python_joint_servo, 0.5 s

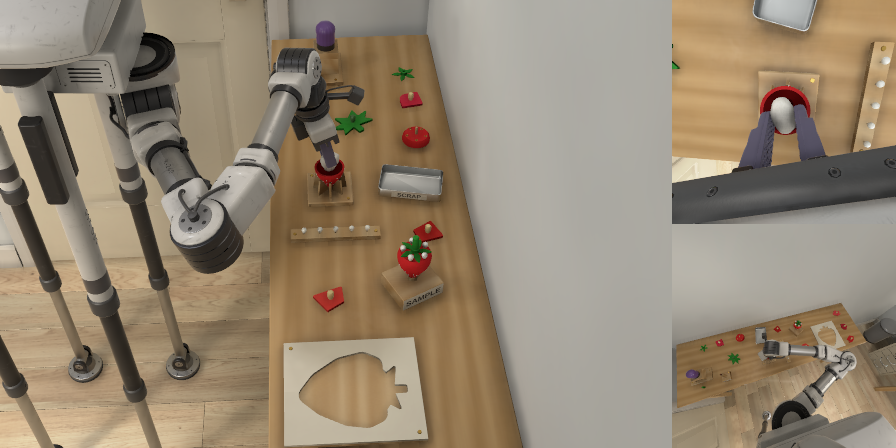R joints 71 89 -73 145 -87 92 -126, 562 22 96, 21 8 -97, 34 -94 -1, 23. Torso joints 606. Base. Camera 603 -1155 1133, -2 69 -72, 100 2 -1
arm.servo_j([1.235, 1.561, -1.281, 2.524, -1.518, 1.608, -2.196])
arm.gripper.move(0.023)
torso.move(0.606)
base.move(0.000, 0.000, 0.000)

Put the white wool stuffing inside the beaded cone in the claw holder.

arm.servo_j([1.241, 1.544, -1.330, 2.535, -1.566, 1.591, -2.196])
arm.gripper.move(0.044)
